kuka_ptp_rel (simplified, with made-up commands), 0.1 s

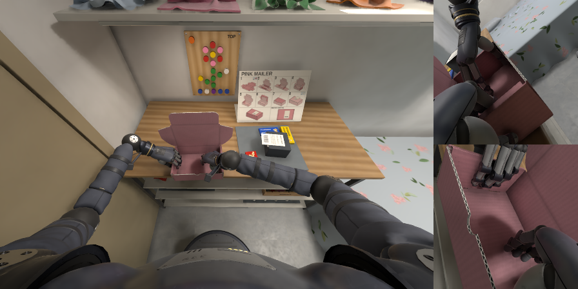R joints 41 23 -75 98 27 -55 31, 465 34 800, 1 1 -100, 71 70 1, 82, tips 15 -2 124, 21 95 126, 4 95 125, -12 96 122, -28 97 106. L joints 21 31 -19 78 86 -87 -87, 472 209 809, -2 -24 -97, 7 97 -24, 4, tips 15 -39 124, 19 -58 125, 4 -57 124, -12 -57 120, -27 -58 108. Torso joints 745. Base. Head 0 53. Camera 124 1 1449, 61 0 -80, 0 -100 0

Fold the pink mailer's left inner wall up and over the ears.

R: PTP_REL {A1 1.26, A2 0.73, A3 -0.07, A4 -1.76, A5 3.08, A6 1.71, A7 -2.93}
R: GRIP(82.9)
L: PTP_REL {A1 0.92, A2 -1.24, A3 -0.42, A4 -0.85, A5 -0.85, A6 1.10, A7 0.92}
L: GRIP(0.0)
